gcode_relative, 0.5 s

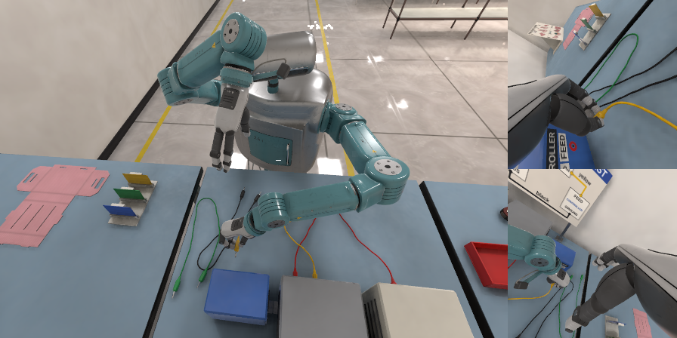R 495 45 1189, 0 0 -100, 100 0 0, 96, tips 15 -12 123, 21 106 124, 4 106 125. L 596 66 886, 12 5 -99, -30 95 1, 7, tips 15 -36 124, 21 -59 125, 5 -59 125. Base. Camera 810 245 1556, -57 -29 -77, -41 91 -4

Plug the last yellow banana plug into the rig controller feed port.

T2 G91 G1 X5.5 Y1.5 Z-5.4 A0.0 B-0.1 C-0.2 S0.0
